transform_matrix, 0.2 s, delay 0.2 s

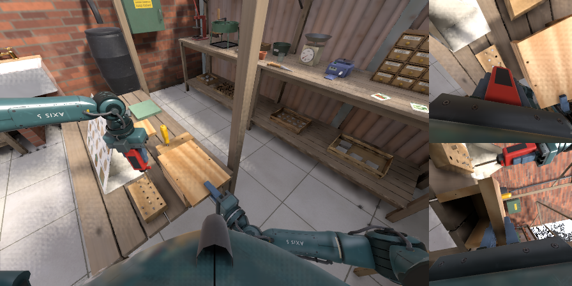R 404 24 129, 78 63 0, 0 0 100, 18. L 464 269 216, -1 -1 -100, 0 -100 1, 42. Base. Head 0 44. Camera 112 0 633, 72 0 -70, 0 -100 0
right matrix: -0.631 0.001 0.775 0.404 0.775 0.001 0.631 0.024 0.000 1.000 -0.001 0.129; gripper: 0.018
left matrix: 1.000 0.005 -0.010 0.464 0.004 -1.000 -0.014 0.269 -0.010 0.014 -1.000 0.216; gripper: 0.042
base: 0.000 0.000 0.000
head: 0.000 0.768

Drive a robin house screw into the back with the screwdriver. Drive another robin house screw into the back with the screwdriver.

right matrix: -0.631 0.007 0.775 0.404 0.775 0.007 0.631 0.024 -0.001 1.000 -0.010 0.129; gripper: 0.000
left matrix: 1.000 0.005 -0.010 0.459 0.004 -1.000 -0.014 0.270 -0.010 0.014 -1.000 0.213; gripper: 0.032
